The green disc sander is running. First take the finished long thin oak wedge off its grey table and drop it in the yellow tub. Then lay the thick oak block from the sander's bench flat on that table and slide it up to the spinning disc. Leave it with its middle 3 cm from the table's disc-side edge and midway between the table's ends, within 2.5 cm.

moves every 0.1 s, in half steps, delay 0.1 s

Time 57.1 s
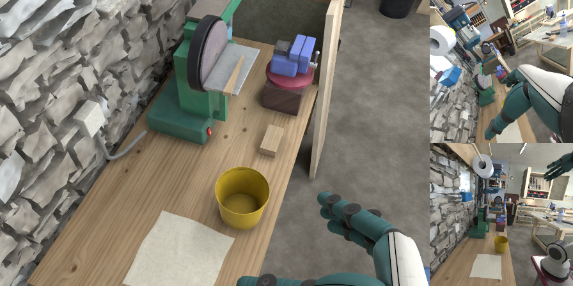C553 R516580280436553555571513569096t515488623i521606624m504606625r487607622e574623185

R504498498
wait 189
R502492523497496495500t500504501i500496501m500495500r500495500
R501486548493492486500t500512501i500488501m500488500r500488500
R501486579488486477500t500510501i500486501m500488500r500488500
R499486597485482471500t500512500i500489500m500488500r500488500
R499492609485478471500t500511500i500490500m500489500r500489500
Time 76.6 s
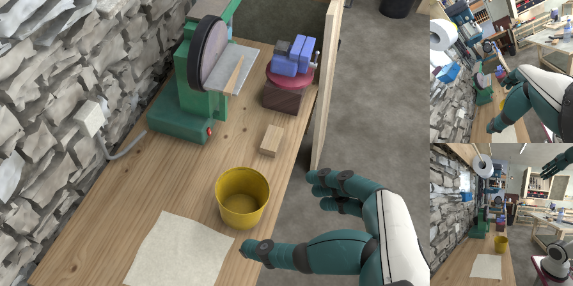C553 R516578289439562549568510572082t515498624i521594626m504596625r488596622e574615193

R500496611486476473500t500511501i500495500m500497500r500494500
R501504613485474474500t500504500i500497500m500496500r500497500
R501512613487474476500t500512500i500494500m500496500r500498500
R501522613488470477500t502526496i500485499m500491499
R502526609491468479500t500505500i500496500m500497500
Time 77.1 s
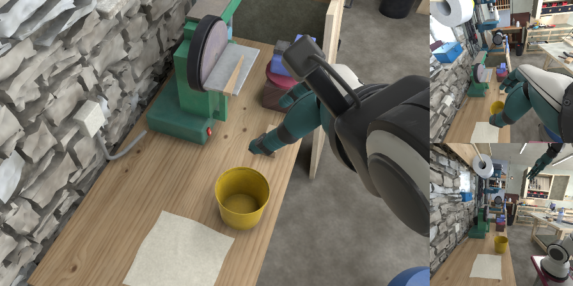C553 R516580317449581527553506585059t515511625i521584626m504586625r488586622e575598220

R502532609491468482500t500489500i500505500m500501500
R500538608494466482500t499483501i500509500
R500544605497466482500m500502500
R501546598499464483500
R500548595500464484500
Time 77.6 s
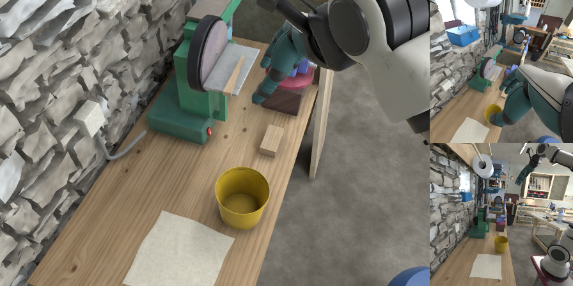C553 R516590345459591506526505596058t515510624i521584625m504584625r488585622e572591242

R502550591502464486500
R501554588505464488500
R500556587506464487500
R501556582509464487500
R499558581510464488500
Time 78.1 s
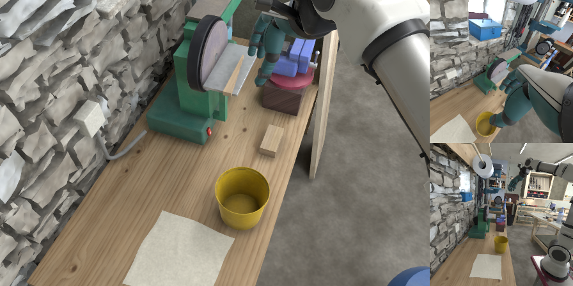C553 R516604369472596496494503600060t515509624i521584625m504584625r488585622e566589260

R500558577510466488500
R499560575512466486500
R499560572513464488500
R498562570513464488500
R499564572514466486500
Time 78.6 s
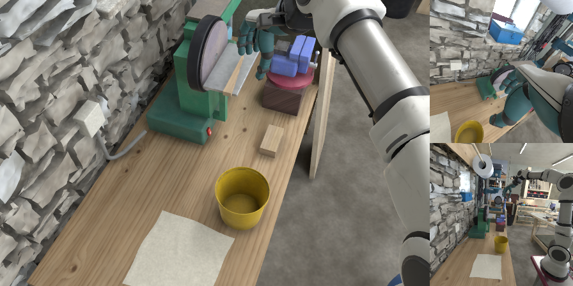C553 R516620390485599497463497593060t515509624i521584625m504584625r488585622e558589276

R497566571517466486500
R498564570517466486500
R497568571517466486500
R498568570517466486500
R497568568519468487500
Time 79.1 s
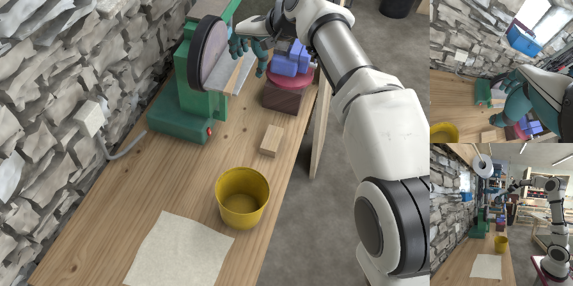C553 R516638410497600508435492576060t515509624i521584625m504584625r488585622e551593293

R496570570519468487500
R494572571519468484500
R495574574520468483500
R492574574521468484500
R491576579521470484500
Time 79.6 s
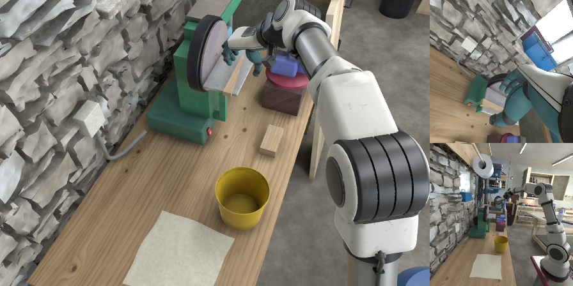C553 R514657430506597524415492553060t515509624i521584625m504584625r488585622e548601311

R489572577520472486500
R488560563516478487500
R494538544512484492500
R495516522
R500504506504498498500
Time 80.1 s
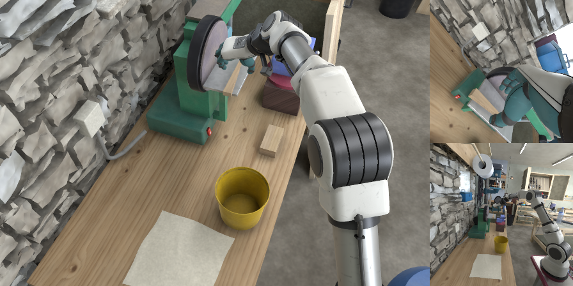C553 R512674448510591540405497532060t515509624i521584625m504584625r488585622e548613329

hold
R501496496500500500500
hold
hold
hold
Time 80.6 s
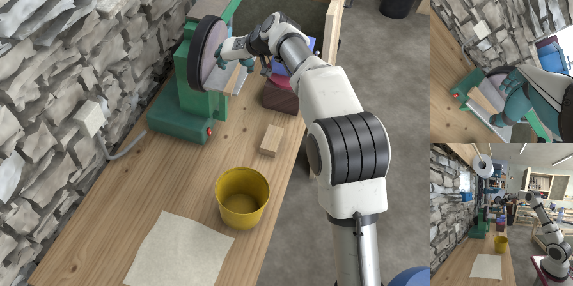C553 R512675450510591541405497531060t515509624i521584625m504584625r488585622e548613330

hold
R501494496
R502490494
hold
hold
